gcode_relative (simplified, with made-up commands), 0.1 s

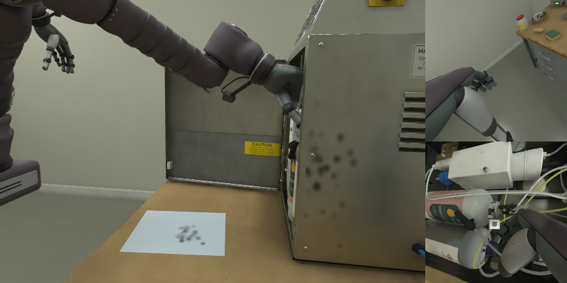R 89 -891 231, -53 -48 -69, 67 -74 1, 11, tips 15 23 139, 15 63 140, 7 35 74, -9 33 64, -23 33 58. L 482 -79 370, 0 0 -100, -100 0 0, 114, tips 15 24 137, 21 -109 141, 4 -109 141, -13 -110 136, -28 -111 118. Camera -512 -779 309, 97 15 -17, 16 -99 2

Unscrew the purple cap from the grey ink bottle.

T1 G91 G1 X-1.1 Y-2.1 Z-0.9 A-0.2 B0.0 C0.7 S0.0
T1 M100 (thumb) 0.2 1.1 -0.8
T1 M100 (index) 0.1 -1.1 -0.2
T1 M100 (middle) 0.0 0.0 -1.4
T1 M100 (ring) 0.0 0.6 -1.7
T1 M100 (little) 0.0 0.7 -1.8
T2 G91 G1 X0.0 Y1.1 Z0.0
